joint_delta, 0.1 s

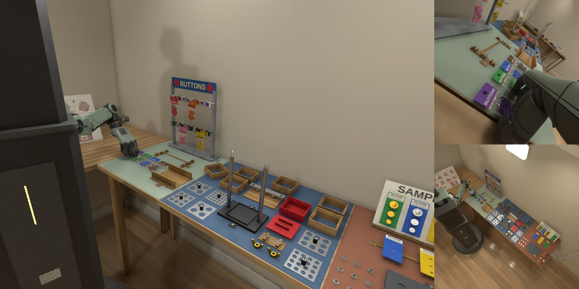R joints 42 28 65 147 112 -63, 383 -431 -1, 0 0 -100, -97 -24 0, 25, tips 21 25 130, 23 85 129, 8 53 86, -13 49 76. Torso joints 638. Base. Camera -827 -32 552, 72 -60 -36, -63 -78 4

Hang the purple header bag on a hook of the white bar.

R498493517495502501495t501503497i500497500m500500496r500500497 B500500500
